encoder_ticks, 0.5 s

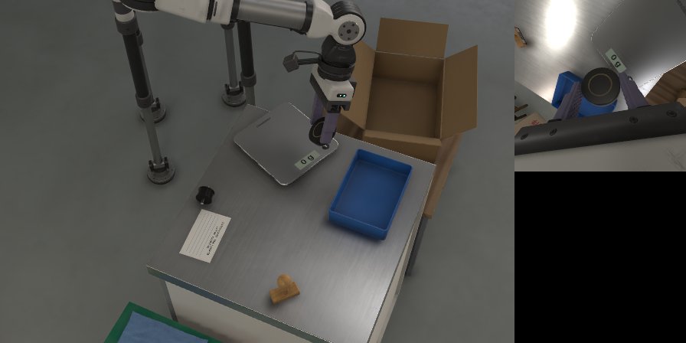R joints 21 107 -101 100 -93 87 -10, 750 188 852, 26 -24 -94, -96 -1 -26, 57. Torso joints 561. Camera 1574 -100 1885, -58 11 -80, 23 97 -4
2285,3262,895,3191,989,3039,1939,57,561

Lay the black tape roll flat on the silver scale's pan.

2233,3303,809,3285,963,3140,1892,53,561
